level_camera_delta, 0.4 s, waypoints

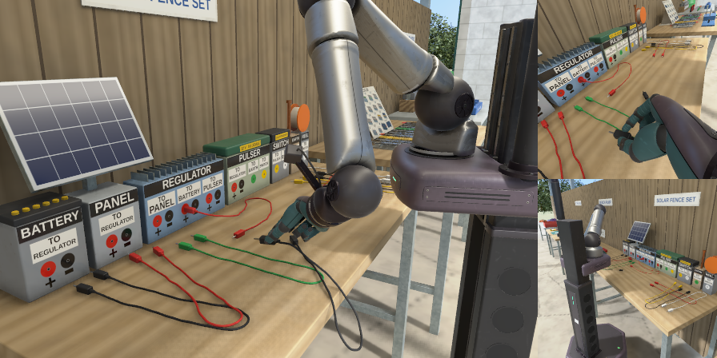R 5 317 727, -67 71 21, 29 -1 96, 1, tips 15 36 124, 16 59 125, 7 45 62, -10 43 56, -22 42 51. Base. Camera 425, 0 27 96, 100 0 0

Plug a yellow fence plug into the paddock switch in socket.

R494588505500500500499t503518494i503482493m500500501r500500501l500500500 B500500500
